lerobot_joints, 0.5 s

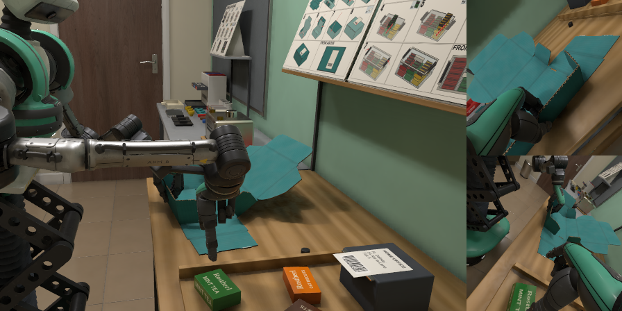R joints 45 78 -40 90 117 -82 -84, 437 -384 105, 0 0 -100, 3 100 0, 71, tips 15 -12 123, 15 104 124, 6 43 74, -10 40 66, -21 39 59. L joints 26 22 -53 126 -1 -90 47, 399 1 31, 2 0 -100, -98 19 -2, 0, tips 15 -40 123, 20 -55 125, 5 -50 125, -12 -46 120, -28 -50 109. Torso joints 216. Base. Camera 313 -1041 459, 24 93 -28, 97 -24 3
{"right_j1.pos": 45.4, "right_j2.pos": 78.2, "right_j3.pos": -39.9, "right_j4.pos": 89.9, "right_j5.pos": 117.4, "right_j6.pos": -81.9, "right_j7.pos": -84.3, "right_grip.pos": 74, "right_thumb_x.pos": 14.7, "right_thumb_y.pos": -12.0, "right_thumb_z.pos": 122.9, "right_index_x.pos": 15.2, "right_index_y.pos": 104.1, "right_index_z.pos": 124.3, "right_middle_x.pos": 6.0, "right_middle_y.pos": 43.5, "right_middle_z.pos": 74.4, "right_ring_x.pos": -9.6, "right_ring_y.pos": 39.7, "right_ring_z.pos": 66.1, "right_little_x.pos": -21.3, "right_little_y.pos": 39.2, "right_little_z.pos": 59.4, "left_j1.pos": 25.6, "left_j2.pos": 22.3, "left_j3.pos": -53.2, "left_j4.pos": 125.7, "left_j5.pos": -0.8, "left_j6.pos": -89.9, "left_j7.pos": 47.3, "left_grip.pos": 0, "left_thumb_x.pos": 15.3, "left_thumb_y.pos": -40.3, "left_thumb_z.pos": 123.5, "left_index_x.pos": 20.2, "left_index_y.pos": -54.8, "left_index_z.pos": 124.8, "left_middle_x.pos": 4.7, "left_middle_y.pos": -50.5, "left_middle_z.pos": 124.9, "left_ring_x.pos": -11.5, "left_ring_y.pos": -45.6, "left_ring_z.pos": 119.8, "left_little_x.pos": -27.9, "left_little_y.pos": -50.3, "left_little_z.pos": 109.4, "t1.pos": 215.7, "forward.pos": 0.0, "left.pos": 0.0, "turn_left.pos": 0.0}

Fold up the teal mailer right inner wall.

{"right_j1.pos": 45.6, "right_j2.pos": 78.0, "right_j3.pos": -39.9, "right_j4.pos": 89.8, "right_j5.pos": 117.2, "right_j6.pos": -82.1, "right_j7.pos": -84.1, "right_grip.pos": 45, "right_thumb_x.pos": 76.1, "right_thumb_y.pos": 65.6, "right_thumb_z.pos": 98.2, "right_index_x.pos": 24.3, "right_index_y.pos": 137.8, "right_index_z.pos": 103.1, "right_middle_x.pos": 3.5, "right_middle_y.pos": 112.8, "right_middle_z.pos": 119.2, "right_ring_x.pos": -15.1, "right_ring_y.pos": 83.0, "right_ring_z.pos": 114.9, "right_little_x.pos": -27.8, "right_little_y.pos": 57.2, "right_little_z.pos": 94.1, "left_j1.pos": 25.5, "left_j2.pos": 22.3, "left_j3.pos": -53.3, "left_j4.pos": 125.3, "left_j5.pos": -0.8, "left_j6.pos": -89.5, "left_j7.pos": 47.3, "left_grip.pos": 0, "left_thumb_x.pos": 13.9, "left_thumb_y.pos": -65.4, "left_thumb_z.pos": 111.8, "left_index_x.pos": 19.9, "left_index_y.pos": -40.8, "left_index_z.pos": 118.8, "left_middle_x.pos": 4.7, "left_middle_y.pos": -41.7, "left_middle_z.pos": 120.3, "left_ring_x.pos": -11.9, "left_ring_y.pos": -44.6, "left_ring_z.pos": 119.7, "left_little_x.pos": -27.7, "left_little_y.pos": -51.1, "left_little_z.pos": 109.4, "t1.pos": 215.5, "forward.pos": -0.1, "left.pos": 0.0, "turn_left.pos": 0.0}
